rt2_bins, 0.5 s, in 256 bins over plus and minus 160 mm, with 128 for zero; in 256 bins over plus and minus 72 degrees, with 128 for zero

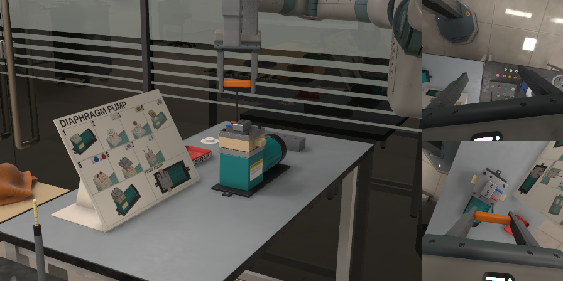R 533 -287 281, 0 0 -100, 99 11 0, 79. L 377 460 533, 0 0 -100, 0 100 0, 128. Base. Camera 205 1347 640, 23 -93 -30, -97 -24 0

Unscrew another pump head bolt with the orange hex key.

0 128 127 128 128 128 233 117 128 128 128 128 128 128 0 128 128 128
